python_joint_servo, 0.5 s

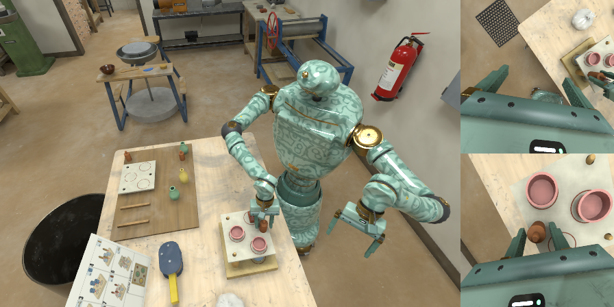R joints 99 -1 -96 74 106 -83 57, 537 99 916, 19 19 -96, 68 -73 -2, 47. L joints 74 67 -34 116 132 -138 97, 478 374 1081, 35 2 -94, 9 -100 2, 110. Torso joints 280. Base. Camera 961 347 1828, -49 -49 -72, -69 72 -3
right.servo_j([1.719, -0.010, -1.676, 1.290, 1.858, -1.451, 1.001])
right.gripper.move(0.047)
left.servo_j([1.287, 1.168, -0.596, 2.025, 2.296, -2.412, 1.686])
left.gripper.move(0.110)
torso.move(0.280)
base.move(0.000, 0.000, 0.000)

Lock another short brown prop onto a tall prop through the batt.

right.servo_j([1.851, 0.135, -1.650, 1.462, 1.990, -1.523, 1.041])
left.servo_j([1.290, 1.166, -0.599, 2.024, 2.297, -2.415, 1.689])
